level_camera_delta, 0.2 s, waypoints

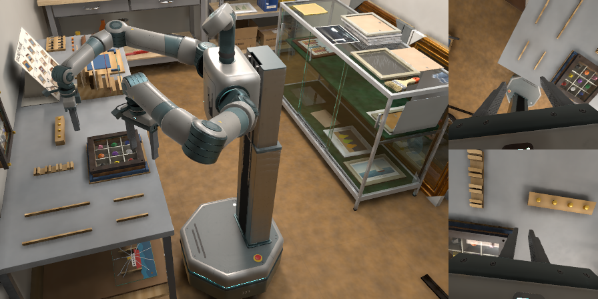R -651 1094 1513, 1 100 0, -30 1 95, 28. L -264 907 1115, 0 100 0, -84 0 55, 90. Base. Camera 1190, 1 63 78, 100 -2 0

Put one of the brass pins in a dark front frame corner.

R440501504500500501500 L500500500500500500500 B500500500
